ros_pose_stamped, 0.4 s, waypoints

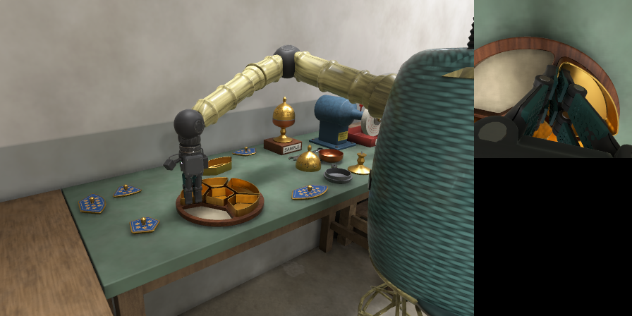R 686 -59 40, 1 0 -100, 69 -72 1, 3. Base. Camera 219 733 499, 35 -87 -34, -93 -37 -1
pose: {position: {x: 0.6859, y: -0.0586, z: 0.0399}, orientation: {x: 0.928, y: 0.371, z: 0.005, w: 0.002}}
gripper: {position: 0.0026}
base: {forward: 0.0000, left: 0.0000, turn_left: 0.000}

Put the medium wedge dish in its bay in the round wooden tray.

pose: {position: {x: 0.6857, y: -0.0590, z: 0.0386}, orientation: {x: 0.928, y: 0.372, z: 0.005, w: 0.002}}
gripper: {position: 0.0176}
